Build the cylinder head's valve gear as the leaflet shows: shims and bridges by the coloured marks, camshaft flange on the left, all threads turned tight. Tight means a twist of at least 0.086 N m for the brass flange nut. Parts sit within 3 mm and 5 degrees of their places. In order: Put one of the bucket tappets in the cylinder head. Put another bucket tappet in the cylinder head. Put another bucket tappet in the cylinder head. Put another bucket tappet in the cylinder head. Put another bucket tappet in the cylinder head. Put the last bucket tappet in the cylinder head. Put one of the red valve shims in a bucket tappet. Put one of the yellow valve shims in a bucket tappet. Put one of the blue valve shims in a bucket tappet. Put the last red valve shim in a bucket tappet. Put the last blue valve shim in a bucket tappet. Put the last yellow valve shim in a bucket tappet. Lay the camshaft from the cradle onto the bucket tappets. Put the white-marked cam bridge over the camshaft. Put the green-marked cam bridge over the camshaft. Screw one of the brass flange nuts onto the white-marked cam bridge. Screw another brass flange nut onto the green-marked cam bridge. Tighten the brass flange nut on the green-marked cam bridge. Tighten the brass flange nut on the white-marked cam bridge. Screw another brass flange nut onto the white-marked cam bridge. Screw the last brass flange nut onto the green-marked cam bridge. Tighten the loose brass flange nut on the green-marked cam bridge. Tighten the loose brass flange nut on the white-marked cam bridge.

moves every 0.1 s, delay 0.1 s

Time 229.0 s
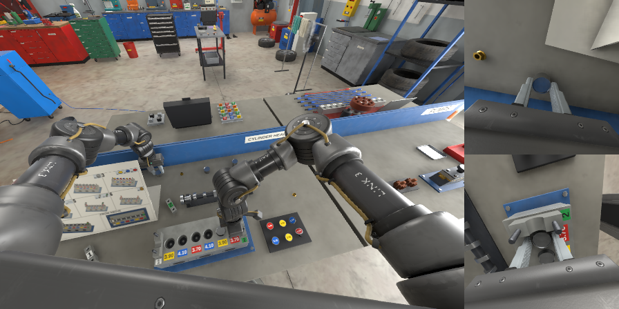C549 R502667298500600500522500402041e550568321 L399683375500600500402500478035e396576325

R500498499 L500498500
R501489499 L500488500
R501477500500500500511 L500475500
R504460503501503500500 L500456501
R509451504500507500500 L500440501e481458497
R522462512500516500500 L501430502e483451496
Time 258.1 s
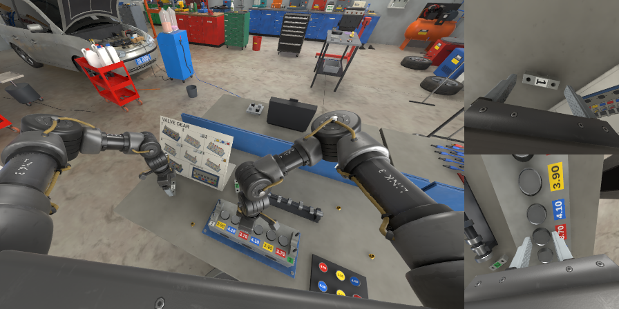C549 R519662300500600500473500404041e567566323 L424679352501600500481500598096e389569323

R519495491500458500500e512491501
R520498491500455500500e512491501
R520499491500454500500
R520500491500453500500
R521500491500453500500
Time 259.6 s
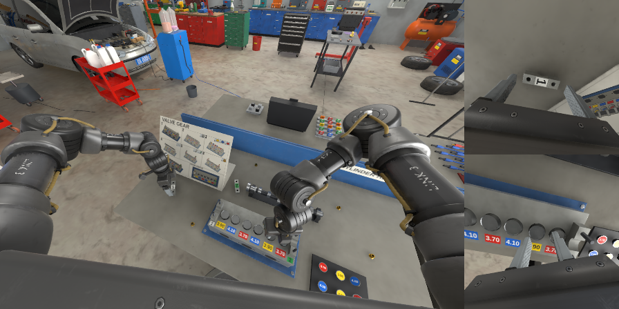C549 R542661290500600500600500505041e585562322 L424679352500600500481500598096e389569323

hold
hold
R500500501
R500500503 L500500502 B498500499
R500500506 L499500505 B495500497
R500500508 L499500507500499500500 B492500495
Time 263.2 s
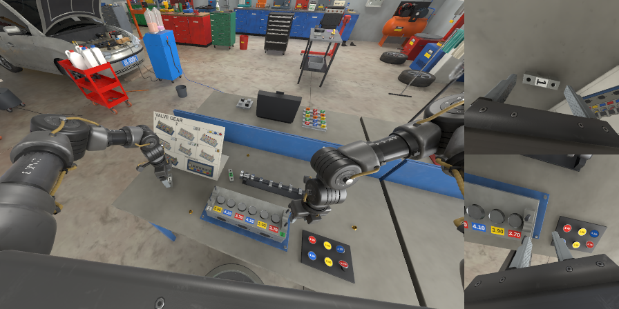C549 R569653298500600500599500511041e620552308 L416680364500600500474500596096e392570324

R550528472e558536452
R549529470e556536443
R548530469e553531437
R547529467
R545528466
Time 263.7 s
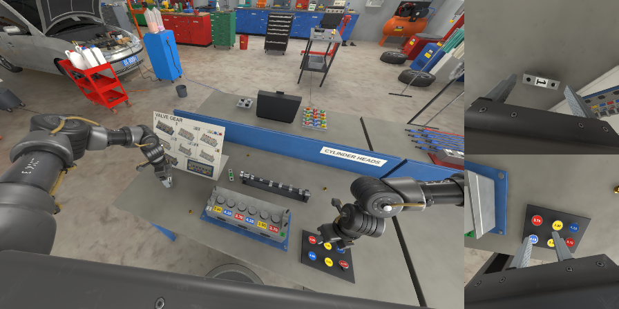C549 R593667283500600500599500511041e646567280 L416679364500600500474500596096e392570324

R541527467
R535525470e525510438
R525521478
R514517487
R505510496
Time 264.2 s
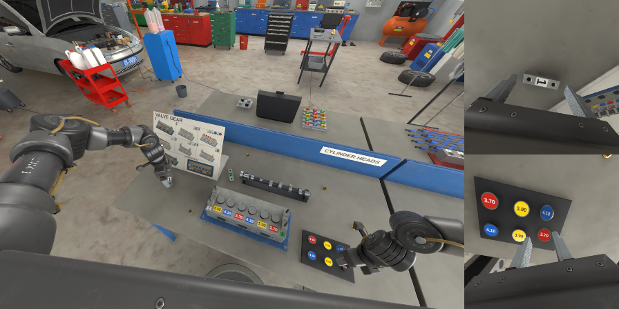C549 R608679271500600500599500511041e657572255 L416679364500600500474500596096e392570325

hold
hold
hold
hold
R500506499500499500500
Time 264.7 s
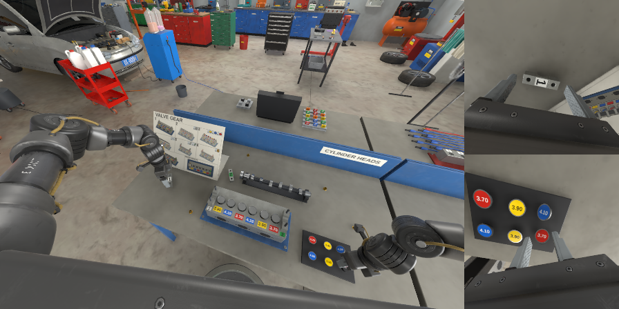C549 R609680270500600500599500511041e657573254 L416679364500600500474500596096e392570324

R500511499500498500500
R500511499500498500500
R500506500
hold
R500500500500500500486
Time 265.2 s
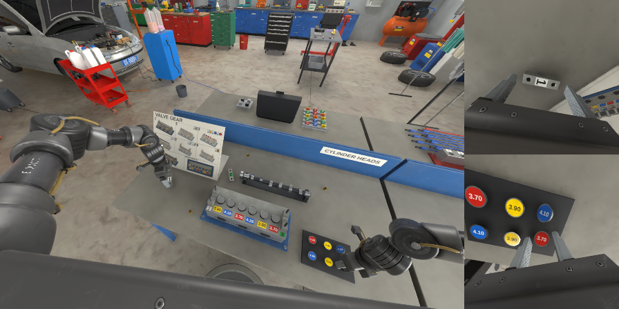C549 R609683270500600500599500513041e656575255 L416679364500600500474500596096e392570324

hold
hold
hold
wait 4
R499498500
R499490501500501500500
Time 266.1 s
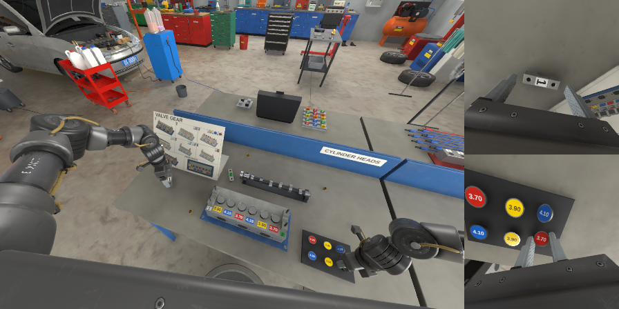C549 R609683270500600500599500513029e656575255 L416679364500600500474500596096e392570324

R496480504500504500500
R488473512500514500500
R478471520500524500500
R471474527500530500500e486494544
R468477529500533500500e479494551
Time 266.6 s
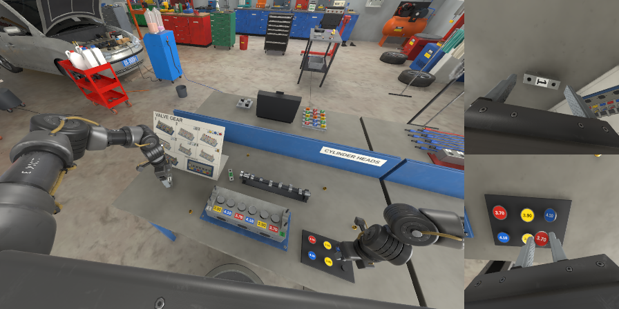C549 R601671277500600500599500485029e654571265 L416679364500600500474500596096e392570325

R467479528500534500500e475493552
R466479526499535500500e473491551
R466479524499535500500e469489549
R465479524500536500500e466487547
R463479523500535500500
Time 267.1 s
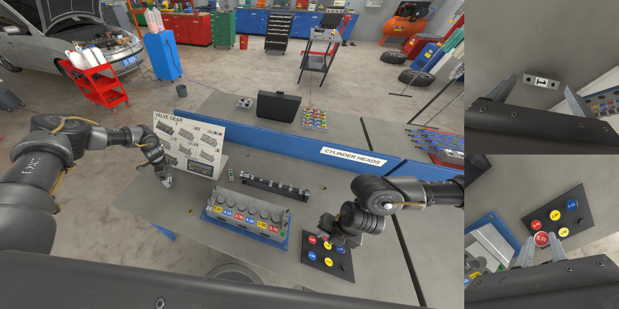C549 R585661290500600500574500432029e640566289 L416679364500600500474500596096e392570324

R463479522500535500500
R463479521500535500500
R462479519500535500500e458477536
R461480517500535500500e454469536
R460481517500535500500e454472531 Le500499500
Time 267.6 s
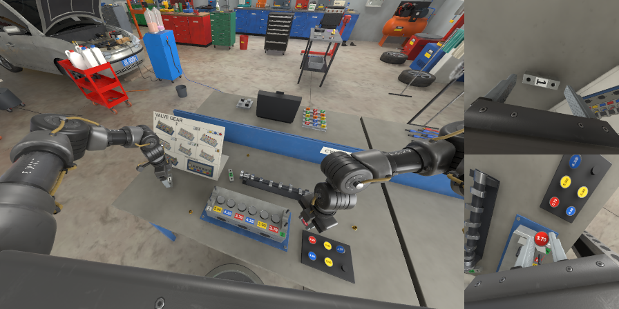C549 R566651300500600500523500403029e620556308 L416679364500600500474500596096e392570324

R458488516500536500500e456484525 Le500499500
R459497514500535500500
R466515511500529501500
R476529507500521501500
R488533504500512501500
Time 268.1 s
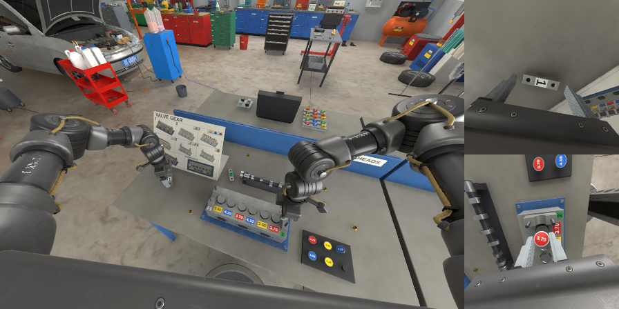C549 R548653307500600500471500404029e602557318 L417679364500600500474500596096e392569324

R496526501
R500515500500501500500
hold
hold
hold
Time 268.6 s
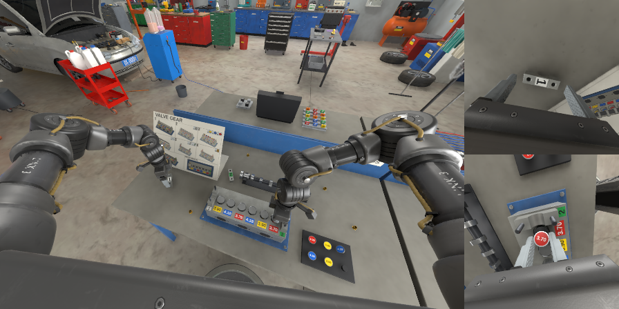C549 R547660307500600500467500406029e600563318 L416679364500600500474500596096e392569324

hold
R500503500
R500507499
R500507499
R500505500
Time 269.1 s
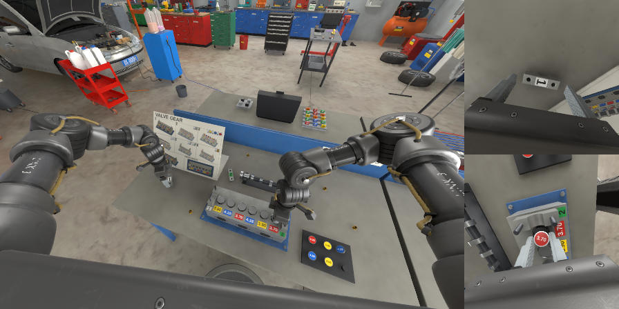C549 R547662307500600500467500406029e600565318 L416679364500600500474500596096e392569324

R500503500
R501504500
R501504500
R501504500
R500503499
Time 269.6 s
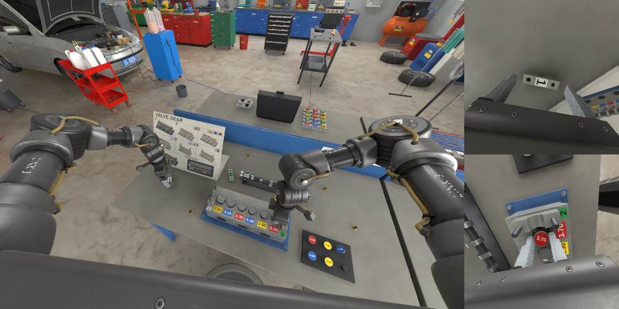C549 R547664307500600500467500406030e600567317 L416679364500600500474500596096e392569324

R500503499
R500502500
R500501500500500500509
hold
hold
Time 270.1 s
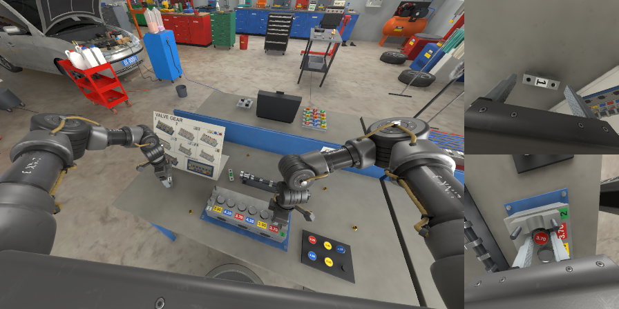C549 R547665307500600500467500406039e600567317 L416679364500600500474500596096e392569324

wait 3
R500498500
R500491500
R501480500500500500503e499481502
R504464498e504466502
R510455495
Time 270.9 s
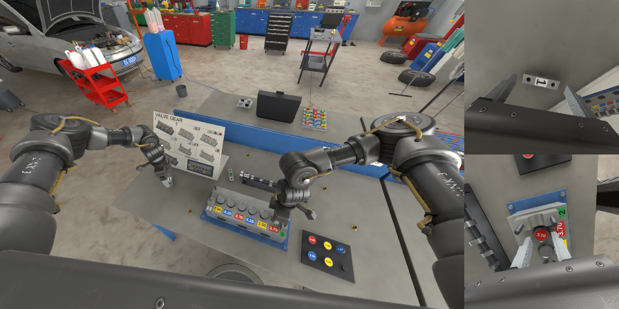C549 R547657307500600500467500406042e600560318 L416679364500600500474500596096e392569324

R527468489
R543491482500500500500
R554514478
R555526478
R553533479e552526461
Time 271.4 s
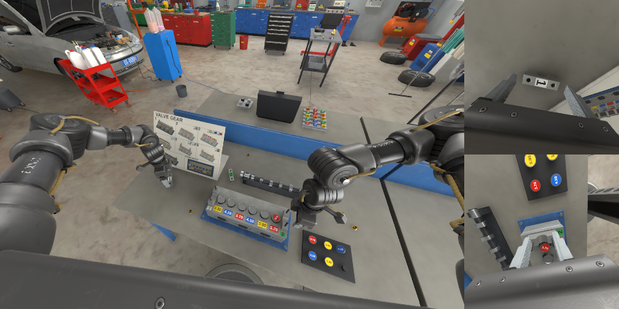C549 R567654299500600500467500406042e621558307 L416679364500600500474500596096e392569324

R550535479e551525456
R549535479e549524450
R548534479e545520447
R547532481
R541529484
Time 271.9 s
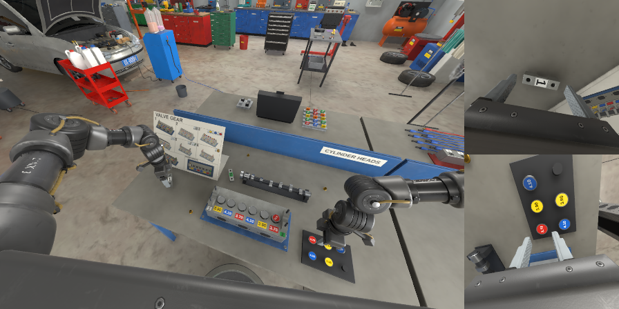C549 R592671289500600500467500406042e644569283 L416679364500600500474500596096e392569324

R528524489
R515518494
R504509499
R500503500
hold
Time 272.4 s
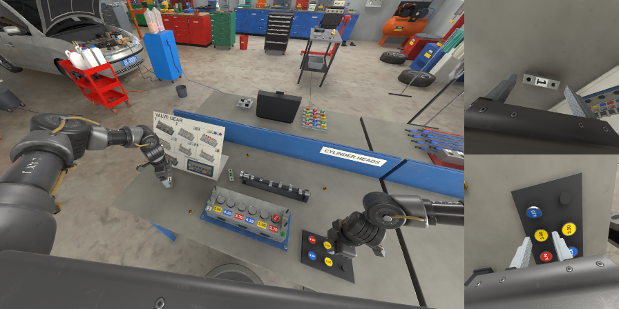C549 R600679285500600500467500406042e649573274 L416680364500600500474500596096e392569324

hold
hold
R500506500
R500511500
R500511499
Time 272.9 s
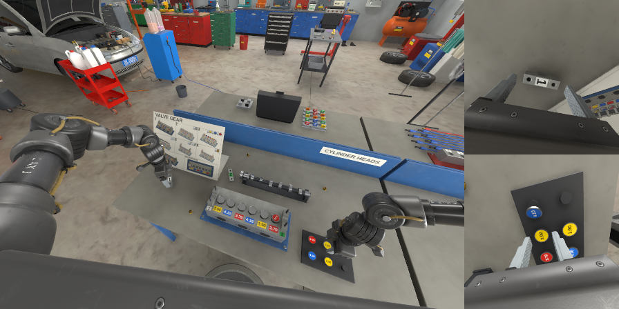C549 R600681286500600500467500406042e649574274 L416679364500600500474500596096e392569324

R501506500
R501503500
R500501500500500500486
hold
hold
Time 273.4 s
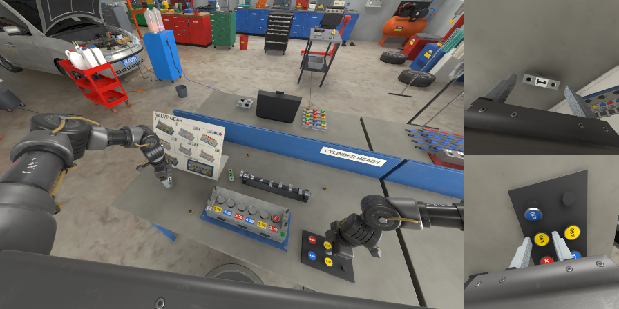C549 R600683286500600500467500406036e648576274 L416679364500600500474500596096e392569324

hold
hold
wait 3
R500498500
R498490500
R492480502
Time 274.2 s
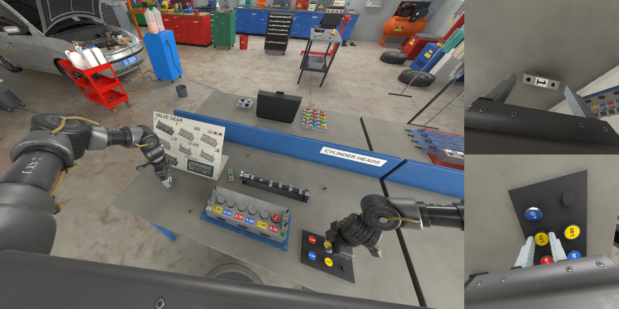C549 R600682285500600500467500406029e648575274 L416679364500600500474500596096e392569324

R478469509e490485524
R463463515e477482543
R453460519e464480555
R448460521e454477559
R447461521
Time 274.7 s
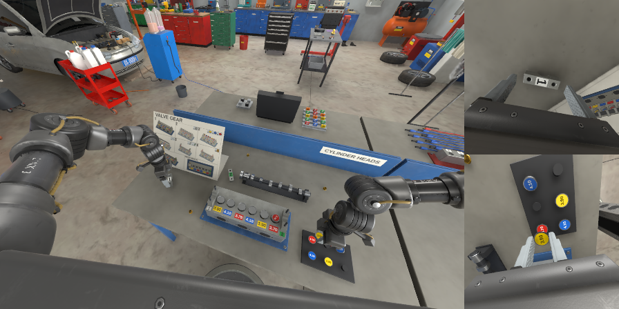C549 R582664293500600500467500406029e636566294 L416679364500600500474500596096e392569324

R448462520
R448464520
R446470521
R444488522e442488532
R443507523e442503527
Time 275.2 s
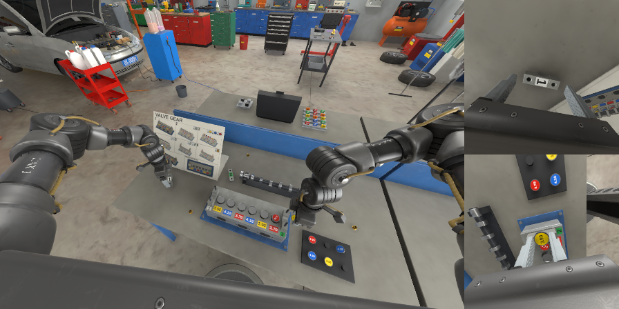C549 R555649303500600500467500406029e608554315 L416679364500600500474500596096e392569325

R448523521
R456530517
R471529511
R485522506
R495513502
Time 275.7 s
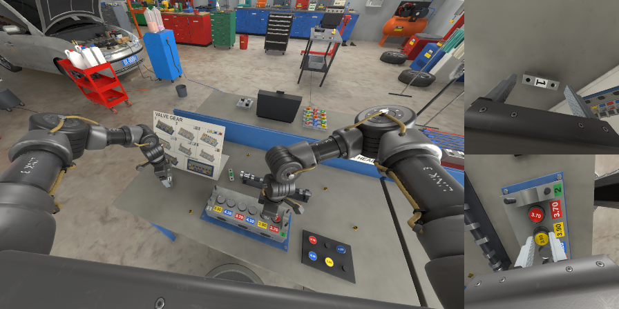C549 R536660311500600500467500406029e589564321 L416679364500600500474500596096e392569324

hold
hold
hold
hold
R501503501
